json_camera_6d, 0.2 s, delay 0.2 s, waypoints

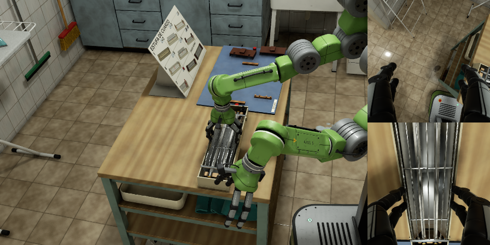R 162 56 1717, 11 75 65, -96 -10 27, 89, tips 18 -53 147, 18 52 147, -18 51 147, -18 -53 147. L 126 224 1214, -35 74 58, -13 -65 75, 126, tips 18 74 147, 18 -74 147, -18 -74 147, -18 74 147. Base. Camera 1246, -10 -75 -65
{"right": {"position": [0.162, 0.056, 1.717], "rotation": [-0.265, 0.654, -0.709, -0.958, -0.096, 0.269], "gripper": 0.089, "thumb": [0.018, -0.053, 0.147], "index": [0.018, 0.052, 0.147], "middle": [-0.018, 0.051, 0.147], "ring": [-0.018, -0.053, 0.147]}, "left": {"position": [0.126, 0.224, 1.214], "rotation": [-0.930, -0.185, -0.318, -0.125, -0.652, 0.747], "gripper": 0.126, "thumb": [0.018, 0.074, 0.147], "index": [0.018, -0.074, 0.147], "middle": [-0.018, -0.074, 0.147], "ring": [-0.018, 0.074, 0.147]}, "base": [0.000, 0.000, 0.000]}

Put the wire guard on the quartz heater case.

{"right": {"position": [0.163, 0.058, 1.719], "rotation": [-0.265, 0.650, -0.712, -0.959, -0.102, 0.263], "gripper": 0.075, "thumb": [0.018, -0.049, 0.147], "index": [0.018, 0.044, 0.147], "middle": [-0.018, 0.043, 0.147], "ring": [-0.018, -0.045, 0.147]}, "left": {"position": [0.126, 0.224, 1.213], "rotation": [-0.930, -0.185, -0.318, -0.125, -0.652, 0.747], "gripper": 0.126, "thumb": [0.018, 0.074, 0.147], "index": [0.018, -0.074, 0.147], "middle": [-0.018, -0.074, 0.147], "ring": [-0.018, 0.074, 0.147]}, "base": [0.000, 0.000, 0.000]}
